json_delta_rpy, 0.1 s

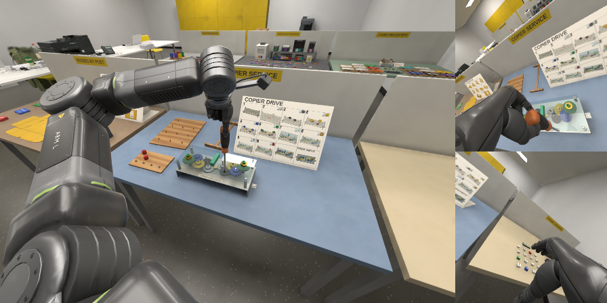R 405 -412 222, 42 2 -91, 91 5 42, 96, tips 15 -12 123, 21 106 124, 4 106 125, -13 107 122, -28 104 102. L 435 338 311, 0 0 -100, -75 -66 0, 12, tips 15 -26 124, 15 -61 125, 7 -45 63, -10 -43 56, -22 -41 51. Base. Head 37 38. Camera 78 52 597, 61 47 -64, 60 -80 -2

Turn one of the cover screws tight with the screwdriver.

{"left": {"position": {"x": -5.5, "y": 21.4, "z": 1.8}, "rotation": {"roll": -0.3, "pitch": -0.2, "yaw": 1.8}, "grip": 0.00}}
